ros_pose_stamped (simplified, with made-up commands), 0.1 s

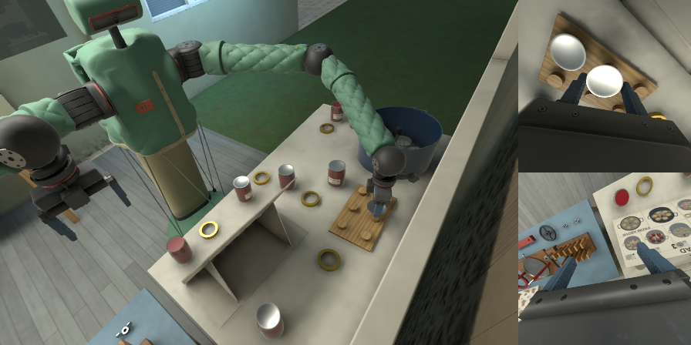R 655 -345 1204, 0 0 -100, 0 100 0, 110. L 957 336 852, 0 0 -100, 52 -85 0, 63. Base. Camera 1180 -262 1621, -60 40 -70, 66 74 -14
right_pose: {position: {x: 0.6552, y: -0.3447, z: 1.2039}, orientation: {x: 0.000, y: -1.000, z: -0.001, w: 0.001}}
right_gripper: {position: 0.1100}
left_pose: {position: {x: 0.9574, y: 0.3360, z: 0.8524}, orientation: {x: -0.962, y: -0.273, z: -0.001, w: 0.001}}
left_gripper: {position: 0.0626}
base: {forward: 0.0000, left: 0.0000, turn_left: 0.000}

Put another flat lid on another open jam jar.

right_pose: {position: {x: 0.6544, y: -0.3444, z: 1.2044}, orientation: {x: 0.000, y: -1.000, z: 0.000, w: 0.001}}
left_pose: {position: {x: 0.9267, y: 0.3647, z: 0.8923}, orientation: {x: -0.962, y: -0.273, z: 0.000, w: 0.000}}
left_gripper: {position: 0.0588}
